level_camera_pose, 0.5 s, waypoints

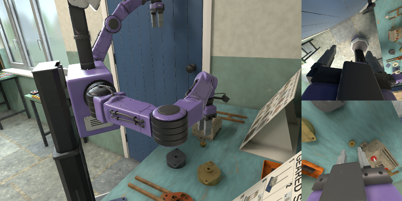R 193 457 753, 0 100 0, -32 0 95, 36. L 38 40 1317, 0 100 0, 34 0 -94, 94. Base. Camera 543, -3 37 93, 100 8 0
R548614438500600500468500595036 L510510579500600500534500406094 B500500500

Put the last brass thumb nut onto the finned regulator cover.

R548625438500600500417500556036
